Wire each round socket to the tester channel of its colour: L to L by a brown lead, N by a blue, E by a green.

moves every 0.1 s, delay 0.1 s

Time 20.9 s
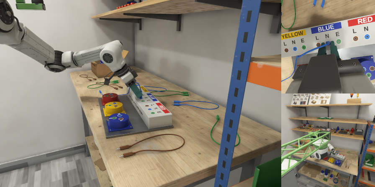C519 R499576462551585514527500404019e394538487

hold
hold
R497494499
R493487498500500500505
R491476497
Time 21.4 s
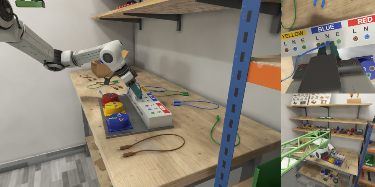C519 R498575461551585514527500404019e393537486

R489467497500501502510
R485464499499505505500e501475513
R481469500498509509503
R475482503497515515500
R469496505497520520500
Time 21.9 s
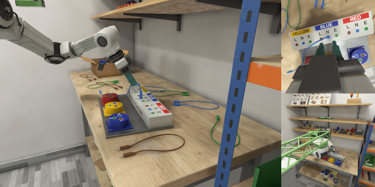C519 R491560461546588510520500402030e393527492

R463506510499522524500
R459513513501524525500
R458517518503525525500
R459518523506524525500
R461517527508524525500e508467509
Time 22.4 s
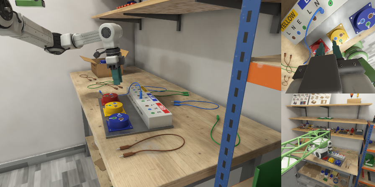C519 R474562465512599498484500401030e391516497

R462517531510524524500e511457510
R465516535512524522500e513459507
R468515538514524521500e511476503
R472514541516524520500e509491500
R476514542518525518500e508501498
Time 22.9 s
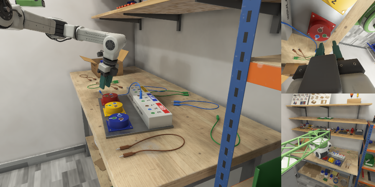C519 R452572484470592524439500421030e396499500

R482514542520525516500e508502498
R486513541521524514500e509501498
R491511538520522512500e507500499
R495509533518520509500e508501498
R498507523514515505500e508500498
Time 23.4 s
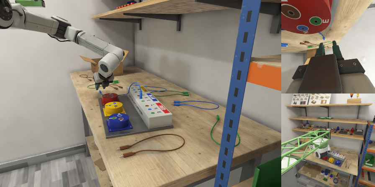C519 R443579506466566567411499455030e399499500

R500505513509509502500
R501502506504504501500
hold
hold
hold
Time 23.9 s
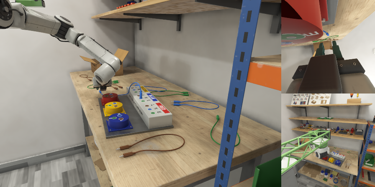C519 R442582513473553581405499469030e402498499

R496504509500499500500
R493508521500497500500
R490513530500496500500
R490516533500495499500
R491517527500496499500
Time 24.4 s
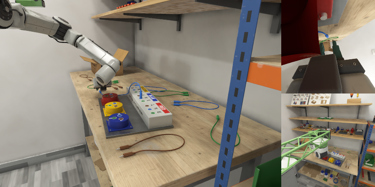C519 R439586522470553579406499465030e399500500

R494516519500498500500
R497513510
R498509505500500500470
R499504501
R500502500
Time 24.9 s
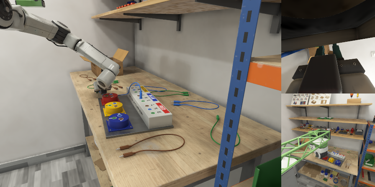C519 R437593530467553578408500462030e397504499

R500503500
hold
hold
hold
hold
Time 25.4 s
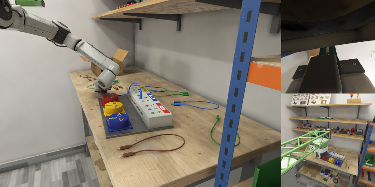C519 R437593530468553579408500462011e397504499

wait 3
R500497499
R502491497498498499500
R509481492496494498500
R518475485493490496500
R530473476489484494500
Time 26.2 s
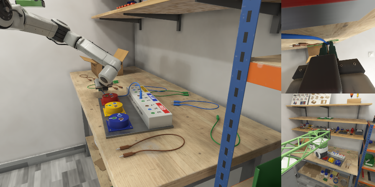C519 R439587528464557574410500457011e397502500

R539474469486479491500e521497496
R544475464484477489500e530492494
R546475463485476487500e532487493
R547476461486475485500e526490493
R546476459487475484500e522495493
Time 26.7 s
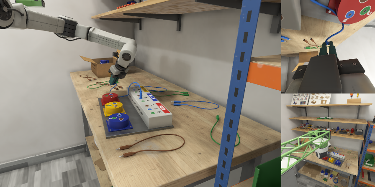C519 R461574510455580540434500425011e409498497

R542475456489475483500e514498495
R537475452491475482500e506496498
R529476447493476481500e497500501
R521476444494476480500e489501504
R511483443496475479500e482505506
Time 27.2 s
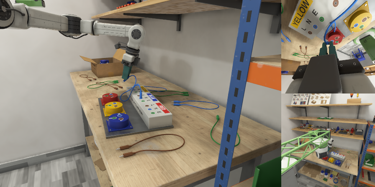C519 R481560484475596508474501403011e416496495

R504492442497474479500e478512506
R499504441499474479500
R495512441501475479500
R492518442504475479500
R491520443505475479500
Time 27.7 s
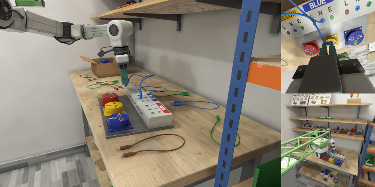C519 R482560453512599503521501402011e407504497

R491521445507475481500
R490521448508476482500
R492519458508479485500
R493516469506484489500e533522474
R496512481504490494500e522514482
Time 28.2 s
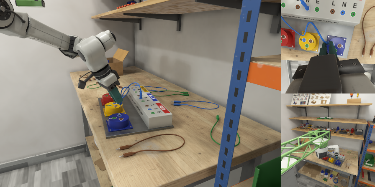C519 R478571427537589527559500419011e418520488

R498509491
R499505498501499500500
hold
R500499500500500500500
hold
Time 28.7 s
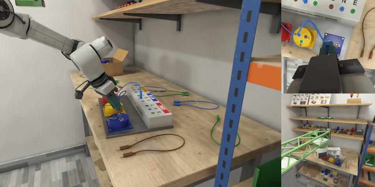C519 R477575424538587532564500423011e424525483

hold
R500500500
R500501500
R501505501
R502508501
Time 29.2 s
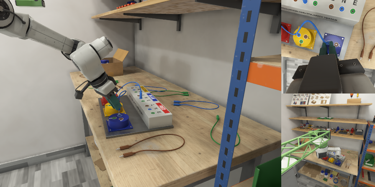C519 R477575424538587531564500423011e424525483

R501508500
R500507499
R500505500
R500503500
R500502500
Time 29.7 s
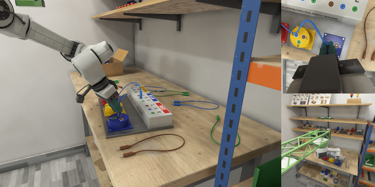C519 R477578424538587531564500423011e423526482

hold
hold
R500506500
R500511500
R500510500
R500510501
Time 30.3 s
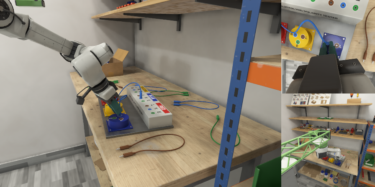C519 R477580424539587532564500423011e422527482

hold
hold
R500502501
R500499501
R500498501
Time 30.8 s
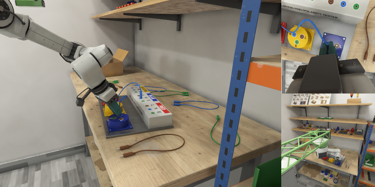C519 R477581424539587532564500423011e422528482

hold
hold
R500498501500499500510
R500498501500499500508
hold
hold
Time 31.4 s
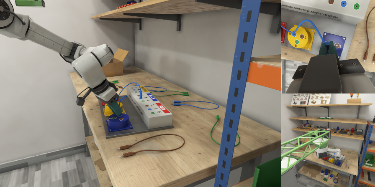C519 R477581424538587531564500423017e422528482

hold
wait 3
R498495498e504496500
R496488496500500500503
R494475494e511487501
R493464493500501500507e520471503
